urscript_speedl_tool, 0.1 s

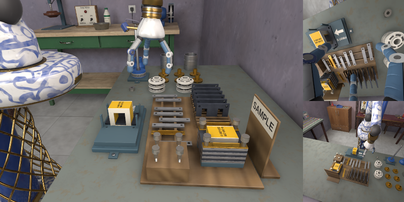R -19 204 632, -11 99 -7, 78 13 62, 121, tips 0 -69 147, 59 34 147, -59 34 147. Base. Camera 355, -2 47 88, 100 3 0

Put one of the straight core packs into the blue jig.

speedl(in_tool([-0.067, 0.113, 0.133, 0.25, -0.30, -1.67]), a=5)
rq_move(37)
set_thumb([0.000, 0.000, 0.000])
set_index([0.000, 0.000, 0.000])
set_middle([0.000, 0.000, 0.000])
set_base([0.000, 0.000, 0.00])
